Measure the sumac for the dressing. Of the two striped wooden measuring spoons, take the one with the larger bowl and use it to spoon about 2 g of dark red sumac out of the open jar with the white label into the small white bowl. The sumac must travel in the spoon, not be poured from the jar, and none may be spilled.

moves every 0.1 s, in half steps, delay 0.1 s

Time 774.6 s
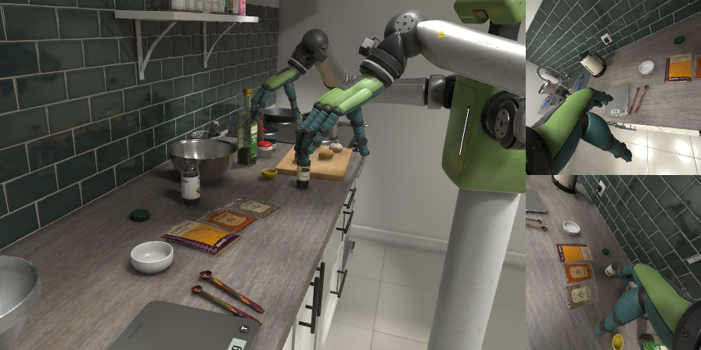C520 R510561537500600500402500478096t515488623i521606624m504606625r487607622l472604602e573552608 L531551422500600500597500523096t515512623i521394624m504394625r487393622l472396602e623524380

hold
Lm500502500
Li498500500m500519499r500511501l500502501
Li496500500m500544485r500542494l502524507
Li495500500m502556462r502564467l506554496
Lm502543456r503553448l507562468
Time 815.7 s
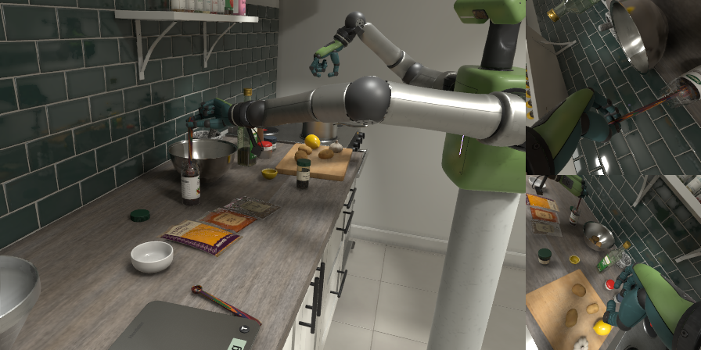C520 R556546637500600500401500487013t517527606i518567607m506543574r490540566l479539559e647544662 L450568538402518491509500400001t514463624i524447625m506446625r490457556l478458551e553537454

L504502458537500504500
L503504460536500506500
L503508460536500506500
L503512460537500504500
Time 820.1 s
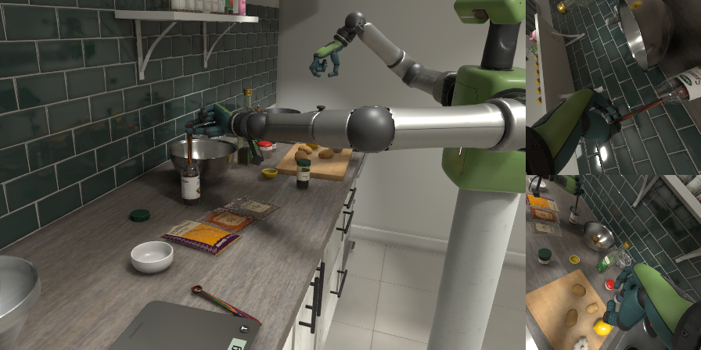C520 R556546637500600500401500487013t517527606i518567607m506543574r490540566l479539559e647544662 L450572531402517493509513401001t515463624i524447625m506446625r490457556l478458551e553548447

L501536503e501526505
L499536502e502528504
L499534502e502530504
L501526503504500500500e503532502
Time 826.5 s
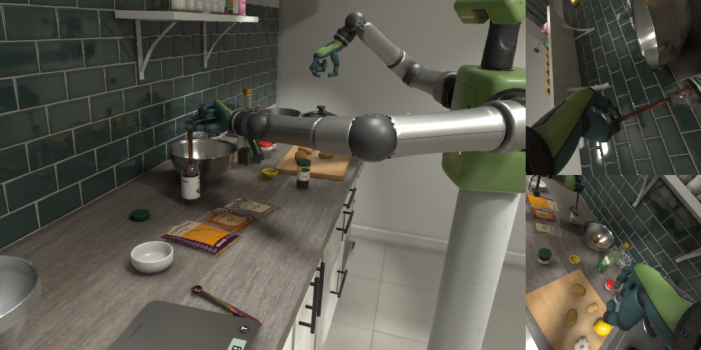C520 R556546637500600500401500487013t517527606i518567607m506543574r490540566l479539559e647544662 L451568530402517495509523403001t514463624i524447625m506446625r490457556l478458551e554554444

L503512460539500505500
L502514462539500505500e538614500
L502518462537500504500t504483494i498509497e540608511
L505514461537500504500e540592515
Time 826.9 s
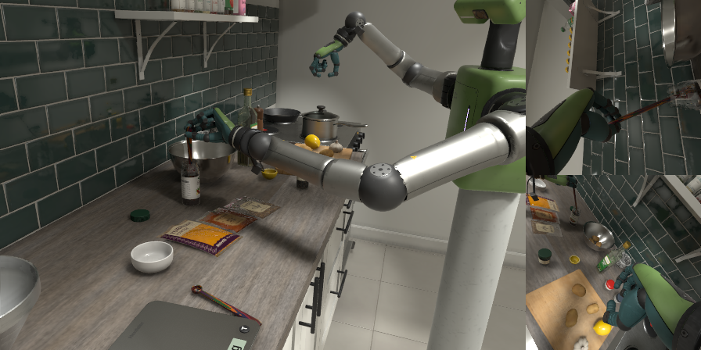C520 R556546637500600500401500487013t517527606i518567607m506543574r490540566l479539559e647544662 L451571520401515500508553415001t514463624i524447625m506446625r490457556l478458551e561577439

L503514460536500503500
L502512462535500505500
L504508467535500505500
L504506470535500505500
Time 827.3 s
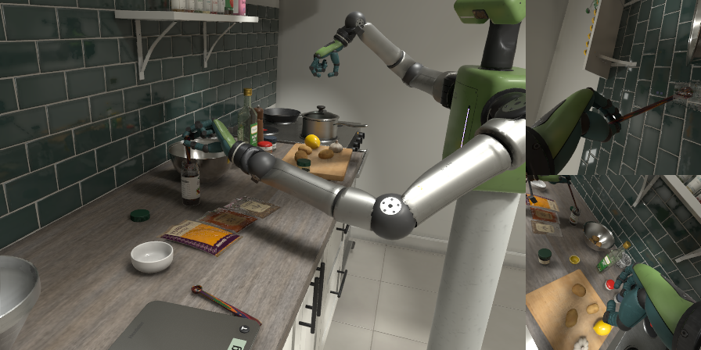C520 R556546637500600500401500487013t517527606i518567607m506543574r490540566l479539559e647544662 L452574512401512504506573432001t515463624i524447626m506446625r490457556l478458551e567591441

L505504473533500504500
L503500476531500503500
L501494479527500502500
L501494487520500503500
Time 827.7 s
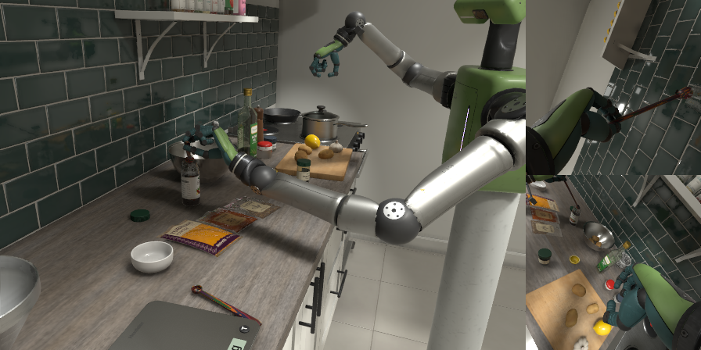C520 R556546637500600500401500487013t517527606i518567607m506543574r490540566l479539559e647544662 L453575506401509506504587450001t515463624i524447626m506446625r490457556l478458551e569593439

L501498491513498501500
hold
hold
L500500500500500500500
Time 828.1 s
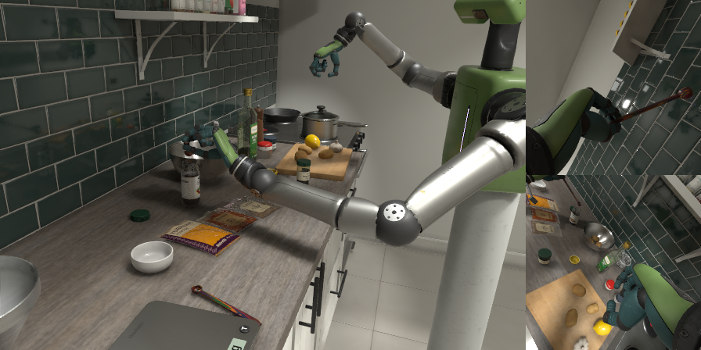C520 R556546637500600500401500487013t517527606i518567607m506543574r490540566l479539559e647544662 L453574504400507507503593462001t515463624i524447626m506446625r490457556l478458551e569594440

hold
hold
L499496497
L499492490
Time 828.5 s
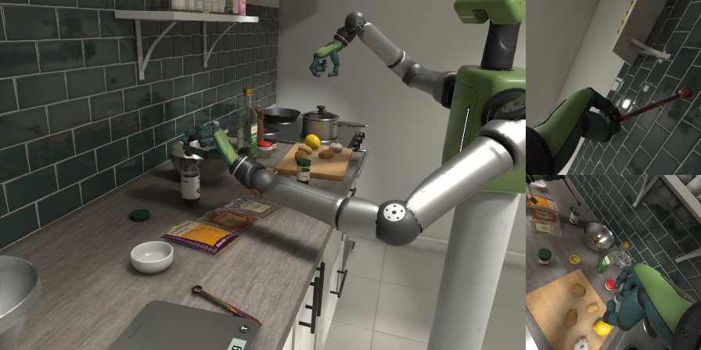C520 R556546637500600500401500487013t517527606i518567607m506543574r490540566l479539559e647544662 L453574504400507507503593462001t515463624i524447626m506446625r490457556l478458551e569594440

L500490481501498498500
L500488472
L500486462502496497500
L498484450500494496500
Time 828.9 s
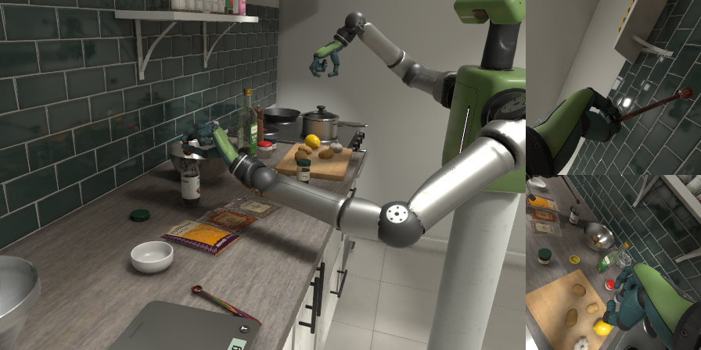C520 R556546637500600500401500487013t517527606i518567607m506543574r490540566l479539559e647544662 L453572501400507506505593463001t515463624i524447626m506446625r490457556l478458551e570593437

L499486436500492496500
L501488426501492494500
L499492417501492494500
L498492410501490494500
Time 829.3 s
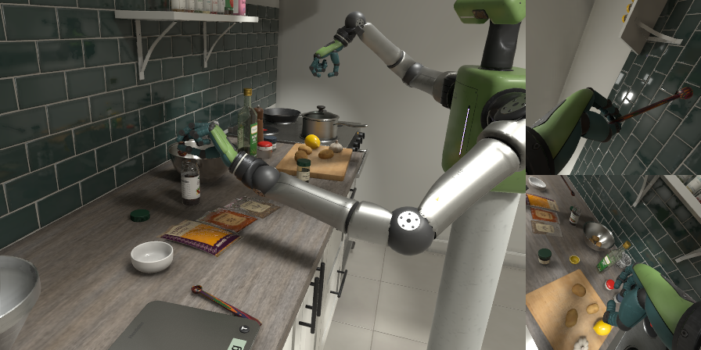C520 R556546637500600500401500487013t517527606i518567607m506543574r490540566l479539559e647544662 L453569487401511501510593464001t515463624i524447626m506446625r490457556l478458551e573594430

L498498410502490492500
L499502413502490492500
L499506413501490494500
L498510415501490494500
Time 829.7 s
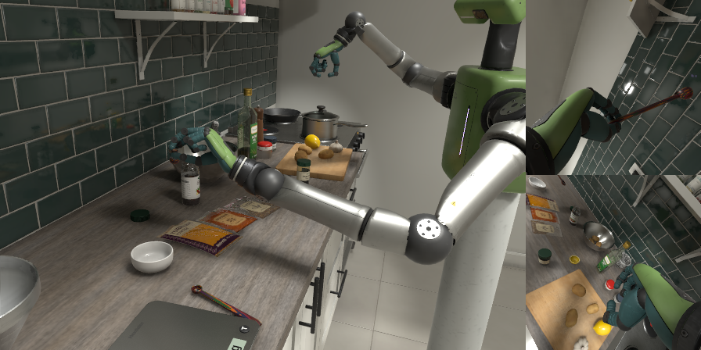C520 R556546637500600500401500487013t517527606i518567607m506543574r490540566l479539559e647544662 L452568467402517494518592466001t515463624i524447626m506446625r490457556l478458551e578593421

L498514415501490494500
L498520419502490492500
L497526421502492492500e519488469
L497526423501492494500
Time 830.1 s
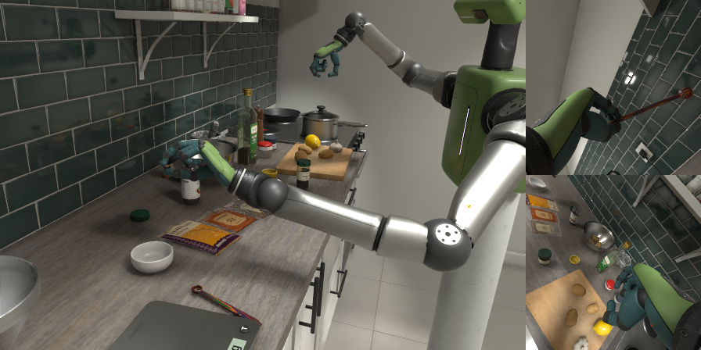C520 R556546637500600500401500487013t517527606i518567607m506543574r490540566l479539559e647544662 L452572448403522487525592469001t515463624i524447626m506446625r490457556l478458551e583592414

L498526422501490494500
L498528422501490494500
L497524428501492494500
L498520438500494496500
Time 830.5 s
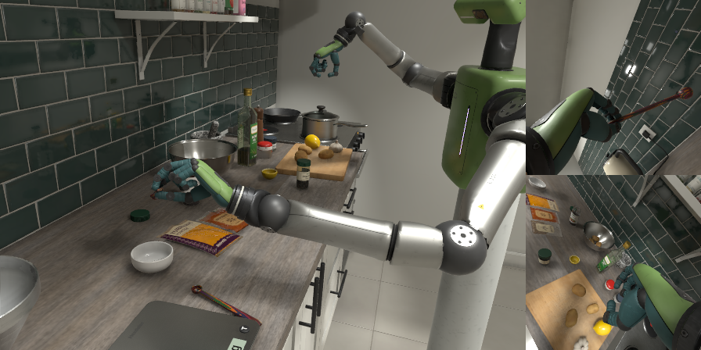C520 R556546637500600500401500487013t517527606i518567607m506543574r490540566l479539559e647544662 L452577433405526482530591471001t515463624i524447626m506446625r490457556l478458551e586590409

L498518450500494496500
L499516460500494496500
L499510471
L500506481501498498500
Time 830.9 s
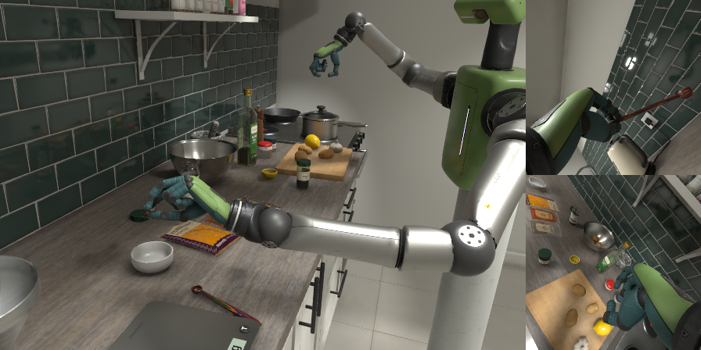C520 R556546637500600500401500487013t517527606i518567607m506543574r490540566l479539559e647544662 L452581420407530477535590473001t515463624i524447626m506446625r490457556l478458551e588588406

L499502490
hold
L500500500
hold
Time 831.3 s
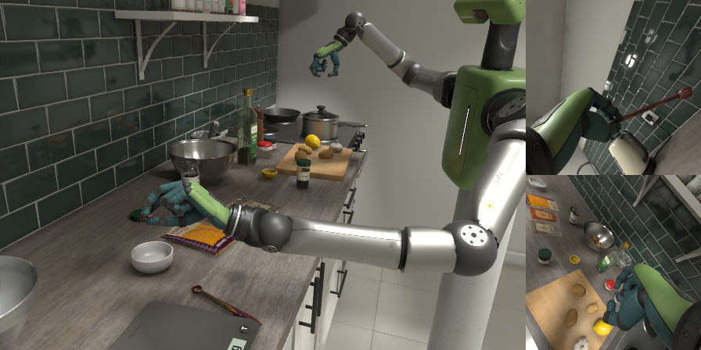C520 R556546637500600500401500487013t517527606i518567607m506543574r490540566l479539559e647544662 L452582417408530477536590474001t515463624i524447626m506446625r490457556l478458551e588588406

hold
hold
Le501514510
Lt504483494m499508496e503530523
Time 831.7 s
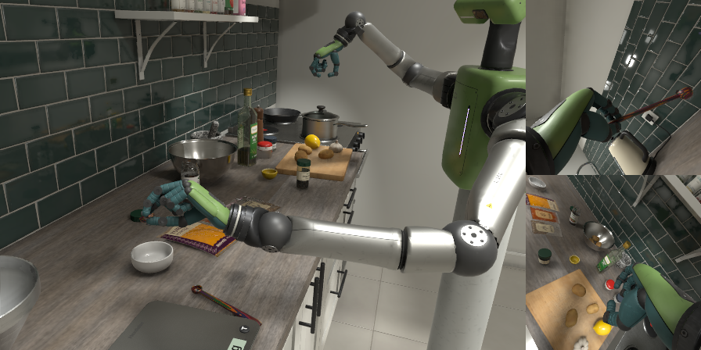C520 R556546637500600500401500487013t517527606i518567607m506543574r490540566l479539559e647544662 L452582417408530477536590474001t515463624i524447626m506446625r490457556l478458551e588588406

L500500500e503538530
Le502538532
Le499534532
L500500500e499530532
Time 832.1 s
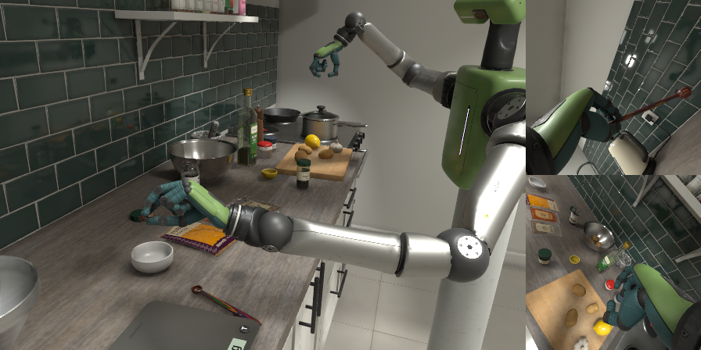C520 R556546637500600500401500487013t517527606i518567607m506543574r490540566l479539559e647544662 L452582417408530477536590474001t515463624i524447626m506446625r490457556l478458551e588595411

Le498524529
Le499520525
Le498516522
Le497514520
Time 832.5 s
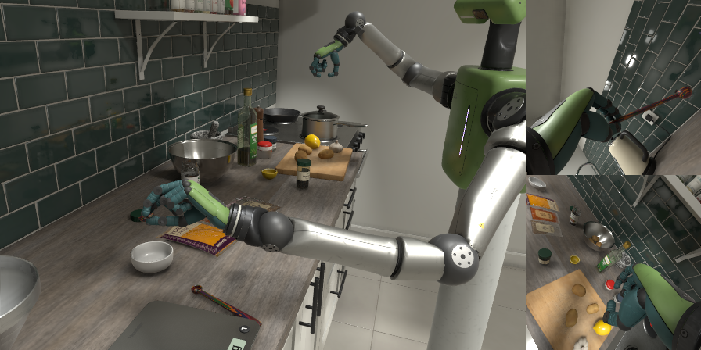C520 R556546637500600500401500487013t517527606i518567607m506543574r490540566l479539559e647544662 L452582417408531477536590474001t515463624i524447626m506446625r490457556l478458551e588601417

L500498500497500501500
L496496502492502498500
L493494508484504492500
L488492516472508488500
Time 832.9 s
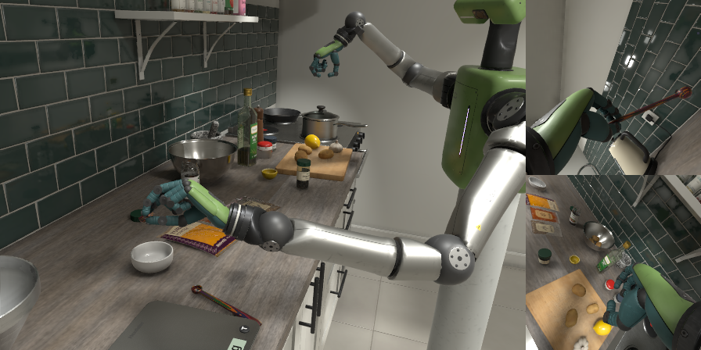C520 R556546637500600500401500487013t517527606i518567607m506543574r490540566l479539559e647544662 L452582417408530477536589473001t515463624i524447626m506446625r490457556l478458551e588601419

L483490525463510484500
L481492528458510481500
L480494537456512480500e478436468
L481496540456512480500
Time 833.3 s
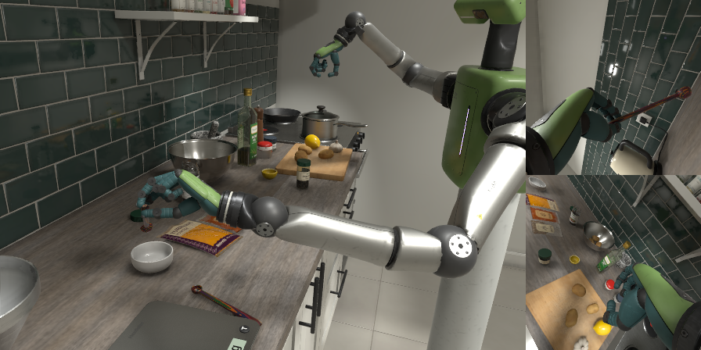C520 R556546637500600500401500487013t517527606i518567607m506543574r490540566l479539559e647544662 L448581422410534474543574448001t515463624i524447626m506446625r490457556l478458551e584593413

L480500541454512479500
L477500549453512481500
L478498552450512482500
L479502558450512482500
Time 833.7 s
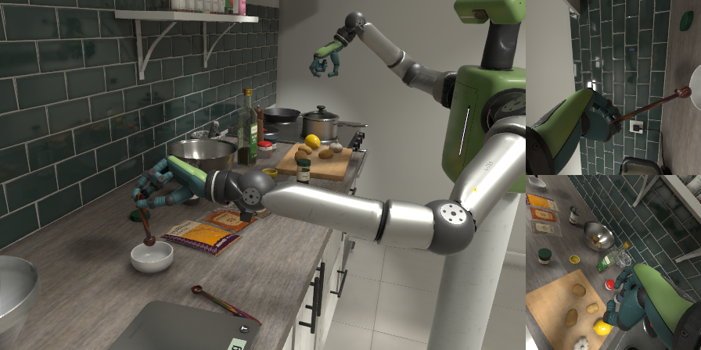C520 R556546637500600500401500487013t517527606i518567607m506543574r490540566l479539559e647544662 L444580430412537470546548426001t515463624i524447626m506446625r490457556l478458551e578579410

L479506562449512481500e459452529
L479514565449512481500e458458538
L479516565448512482500e458466547
L481522566449510483500e459472557
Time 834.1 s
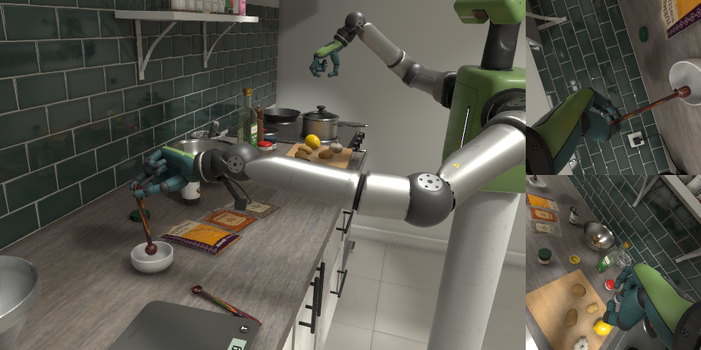C520 R556546637500600500401500487013t517527606i518567607m506543574r490540566l479539559e647544662 L438581444415536462542505410001t515463624i524447626m506446625r490457556l478458551e569569416

L482524564449508483500
L482528564448508482500
L482534564448508482500e460470581
L484540561448508482500
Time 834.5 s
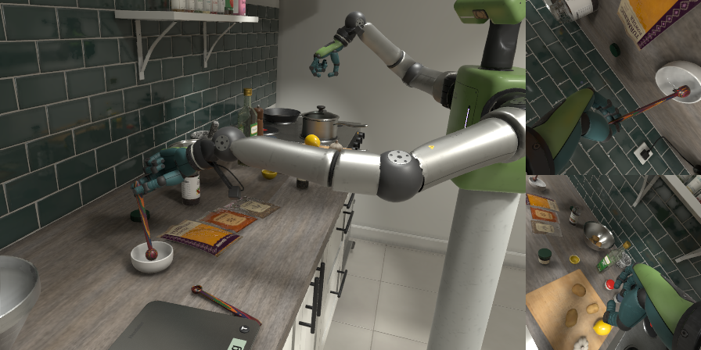C520 R556546637500600500401500487013t517527606i518567607m506543574r490540566l479539559e647544662 L434587457416531455534465413001t515463624i524447626m506446625r490457556l478458551e560563430

L487542556448506482500
L492544549452506483500
L493544542457506486500
L495534527468504490500
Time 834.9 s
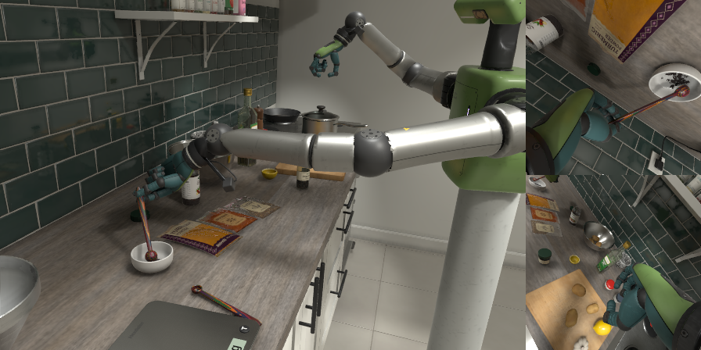C520 R556546637500600500401500487013t517527606i518567607m506543574r490540566l479539559e647544662 L432594468417524450524434429001t515463624i524447626m506446625r490457556l478458551e554559450

L499522518481502493500t502484494i497510495
L500510507490500497500
hold
hold
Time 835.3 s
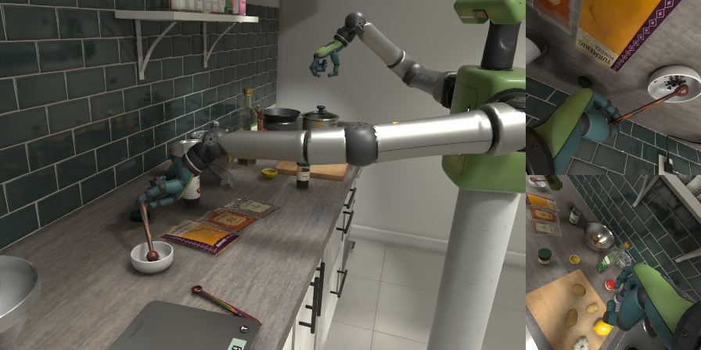C520 R556546637500600500401500487013t517527606i518567607m506543574r490540566l479539559e647544662 L431601474417519447517419444001t515463624i523447625m506446625r490457556l478458551e553559464

L504506505495506497500
L507512511489512495500
L514520520480518495500
L519526526472522492500
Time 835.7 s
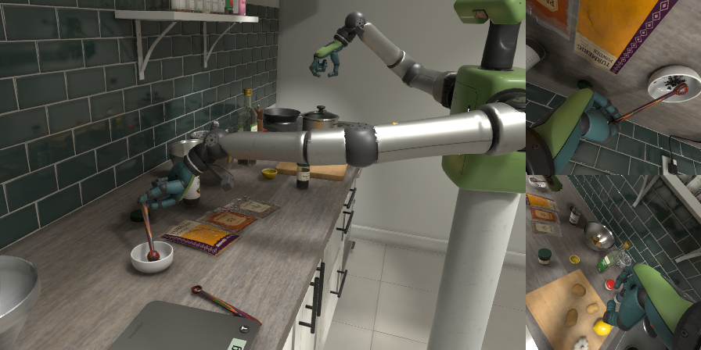C520 R556546637500600500401500487013t517527606i518567607m506543574r490540566l479539559e647544662 L432602474416518449514417446001t515463624i523446625m506446625r490457556l478458551e553560463

L522532525468526490500
L523532521470526491500
L519524514476520493500
L514516508484514495500
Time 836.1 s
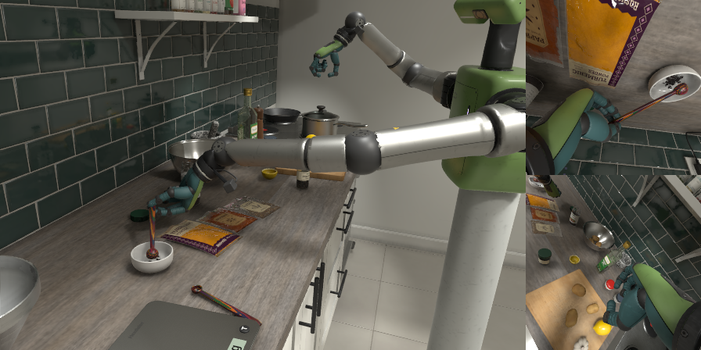C520 R556546637500600500401500487013t517527606i518567607m506543574r490540566l479539559e647544662 L436608480408514463500406465001t515463624i523446625m506447625r490457556l478458551e553563459

L507508504
L502504501498502499500
hold
Li499510496
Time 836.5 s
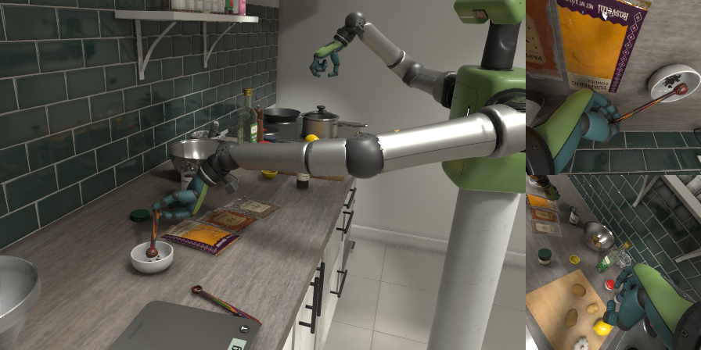C520 R556546637500600500401500487013t517527606i518567607m506543574r490540566l479539559e647544662 L438610482406513468496404472001t515463624i523446625m506447625r490457556l478458551e554564457

L500498500
L499490497507498500500
L497478493517494503500
L493460484529490506500
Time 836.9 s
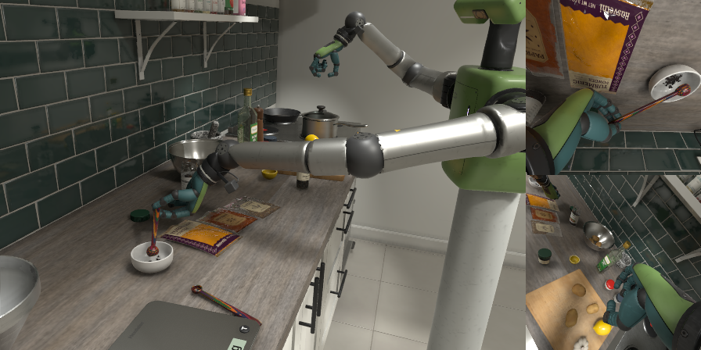C520 R556546637500600500401500487013t517527606i518567607m506543574r490540566l479539559e647544662 L438609482407514467496405469001t515463624i524447625m506446625r490457556l478458551e554563456

L490446478540488511500
L490436466549486511500
L493432458556484513500
L495434450557482514500
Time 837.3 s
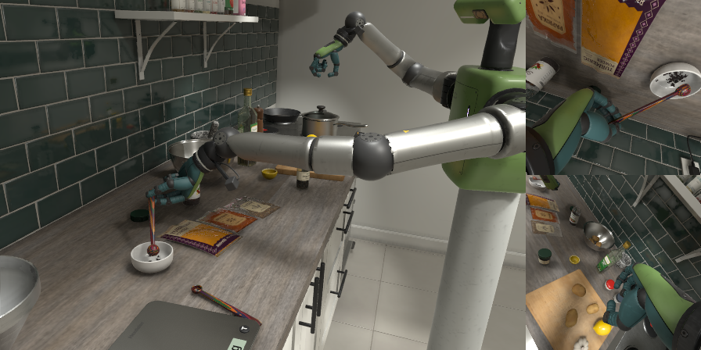C520 R556546637500600500401500487013t517527606i518567607m506543574r490540566l479539559e647544662 L436599477409518464506417445001t515463624i524447625m506446625r490457556l478458551e554561447

L498440445557482514500
L501446437557482514500
L505450433554484514500
L510458429553484516500
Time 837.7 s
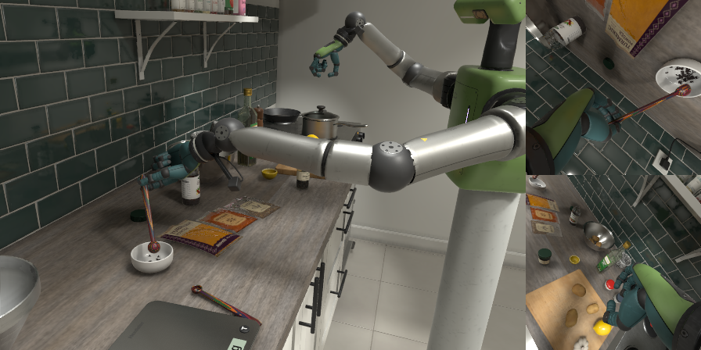C520 R556546637500600500401500487013t517527606i518567607m506543574r490540566l479539559e647544662 L436584463412526460524454415001t515463624i524447625m506446625r490457556l478458551e559561432

L517462426555484517500e542518427
L527470421556484520500
L534474418554482523500
L540482419554482526500
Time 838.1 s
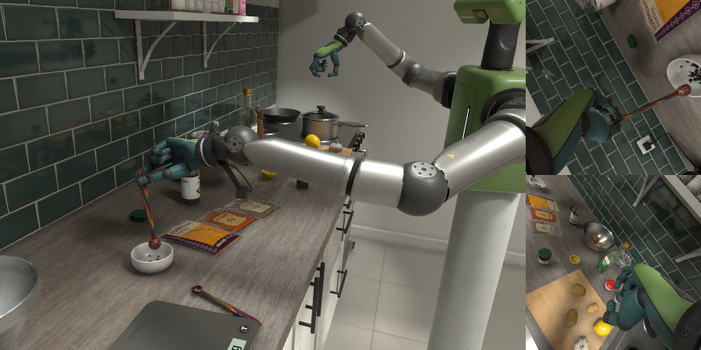C520 R556546637500600500401500487013t517527606i518567607m506543574r490540566l479539559e647544662 L440577446413531461539495408001t515463624i524447625m506446625r490457556l478458551e568565416

L543488421554484526500
L545494422553484525500
L544500424552482527500
L546512428552482527500
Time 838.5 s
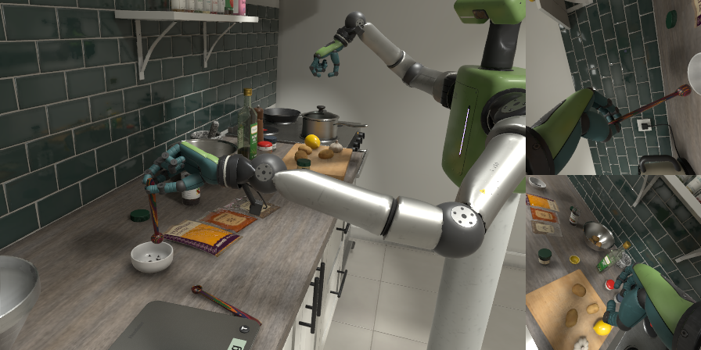C520 R556546637500600500401500487013t517527606i518567607m506543574r490540566l479539559e647544662 L450574430412530463547539420001t515463624i524447625m506446625r490457556l478458551e581580407

L547520430553482525500e550618556
L543526437549482523500e541608574
L537530447541484520500e532588575
L526526464530488516500e519560561
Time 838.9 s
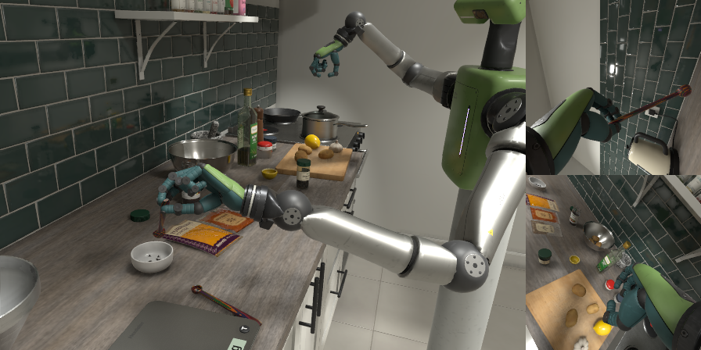C520 R556546637500600500401500487013t517527606i518567607m506543574r490540566l479539559e647544662 L460577415411528463545572447001t515463624i524447625m506446625r490457556l478458551e593603415

L517520480520492510500e511538544
L507512492510496503500
hold
L499502502500498500500
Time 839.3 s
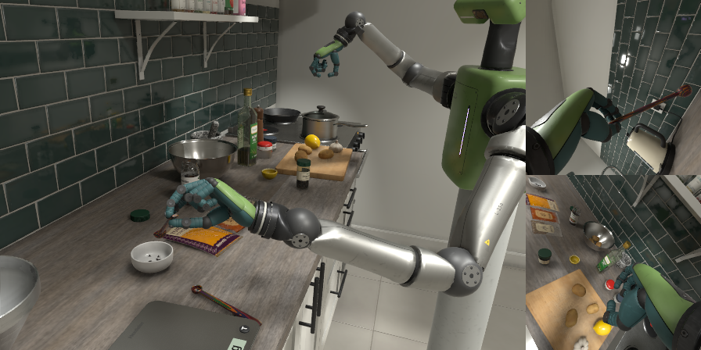C520 R556546637500600500401500487013t517527606i518567607m506543574r490540566l479539559e647544662 L463580411411527462542581459001t515463624i524447625m506446625r490457556l478458551e596611424

hold
hold
hold
hold
Le497504510
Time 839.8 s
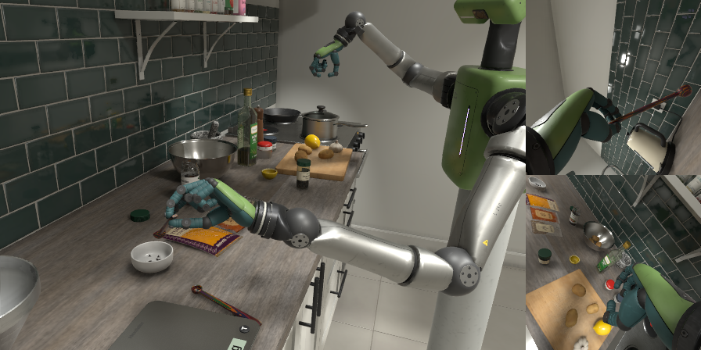C520 R556546637500600500401500487013t517527606i518567607m506543574r490540566l479539559e647544662 L463580411412527462542581459001t515463624i524447625m506446625r490457556l478458551e596612425

Le494506517
Le493508524
L500498500e492508528
Le488510535
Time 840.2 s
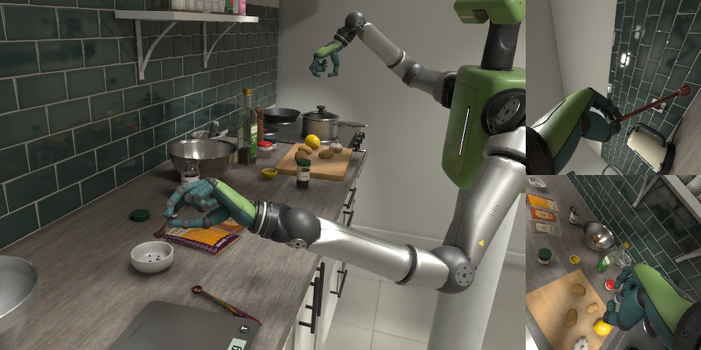C520 R556546637500600500401500487013t517527606i518567607m506543574r490540566l479539559e647544662 L463580411412527462542581459001t515463624i524447625m506446625r490457556l478458551e595613428

Le486510543
L502496501500500504500e496506519
L504494500500496512500e515496472
L505492503500494519500e529474410
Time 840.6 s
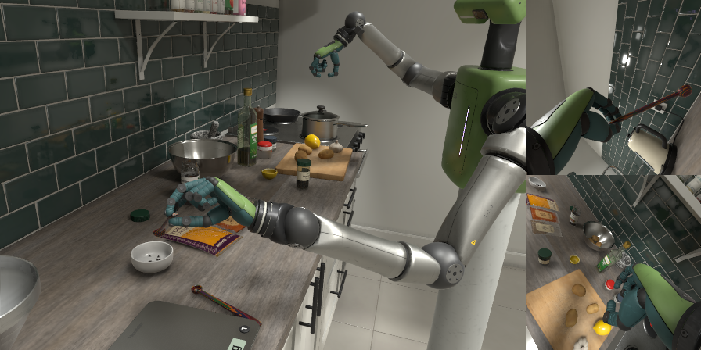C520 R556546637500600500401500487013t517527606i518567607m506543574r490540566l479539559e647544662 L463579411411525461540582460001t515463624i524447625m506446625r490457556l478458551e593615435

L506502501502492520500e533454384
L508508498502490520500e520458416
L509504501503490523500
L511498505505488531500
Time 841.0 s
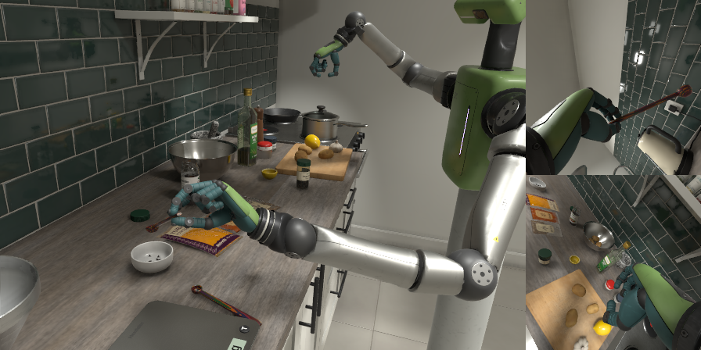C520 R556546637500600500401500487013t517527606i518567607m506543574r490540566l479539559e647544662 L465579411411512455530588463001t515463624i524447625m506446625r490457556l478458551e598608417

L513500506507484539500
L521506512514484532500
L530512516521486515500
L543520514533486496500
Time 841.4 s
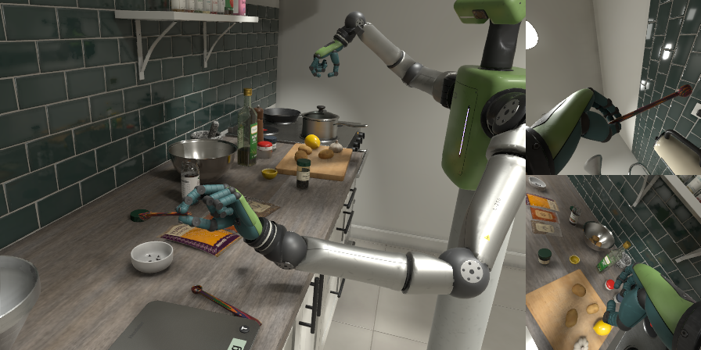C520 R556546637500600500401500487013t517527606i518567607m506543574r490540566l479539559e647544662 L469579413416496446513595472001t515463624i524447625m506446625r490457556l478458551e597609420

L550526514540488480500
L551528512543490472500
L550528510544490470500
L548532510543486468500e517528576
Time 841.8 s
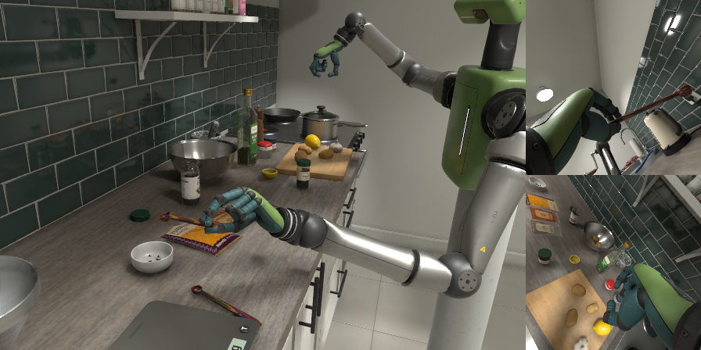C520 R556546637500600500401500487013t517527606i518567607m506543574r490540566l479539559e647544662 L479586415422525442528596503001t515463624i524447625m506446625r490457556l478458551e604622437

L543536510541486464500e508510533
L539540509542486462500e499498497
L538540511542486462500e490496497
L538542511541488467500e488496504
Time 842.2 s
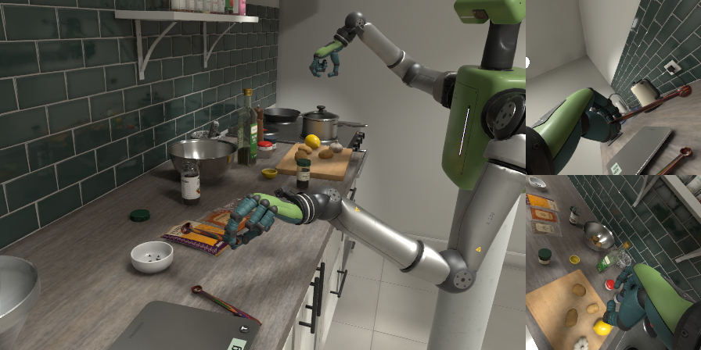C520 R556546637500600500401500487013t517527606i518567607m506543574r490540566l479539559e647544662 L490596418440561448550579536001t515463624i524447625m506446625r490457556l478458551e607626447

L534548509538490472500e492496498
L527558505532492482500e507502497
L521566501527494491500e520510505
L513570498521496501500e531512503
